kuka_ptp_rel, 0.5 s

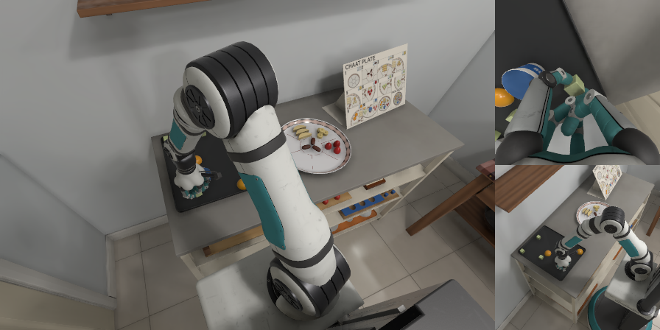R joints -17 29 117 0 33 -77, 504 137 890, 0 0 -100, -8 100 0, 17, tips 0 -27 147, -20 7 92, 6 10 148, -7 9 148, 13 4 120. Torso joints 700. Base. Camera 11 156 1639, 55 -26 -79, -43 -90 0

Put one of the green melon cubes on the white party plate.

PTP_REL {A1 8.57, A2 -7.70, A3 3.85, A4 0.05, A5 3.65, A6 -12.01}
GRIP(2.0)
